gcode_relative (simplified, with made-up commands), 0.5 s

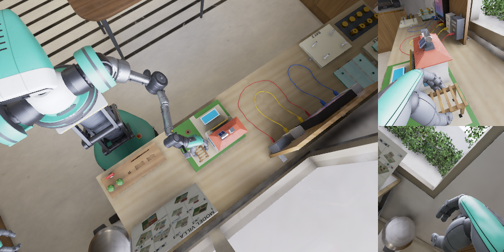R 436 -401 360, 19 -1 -98, 98 0 19, 32, tips 15 23 124, 23 70 125, 7 71 125, -10 40 66, -22 39 59. L 546 404 103, 48 -1 -88, 0 -100 2, 46, tips 15 -15 124, 24 -76 125, 7 -76 125, -10 -42 56, -22 -41 51. Base. Camera 639 253 1261, -21 15 -97, 58 82 1

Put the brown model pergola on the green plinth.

T1 G91 G1 X0.0 Y0.0 Z0.0 A0.0 B0.0 C0.0 S31.8
T2 G91 G1 X-1.2 Y-0.6 Z-6.4 A-0.4 B2.4 C0.0 S31.8
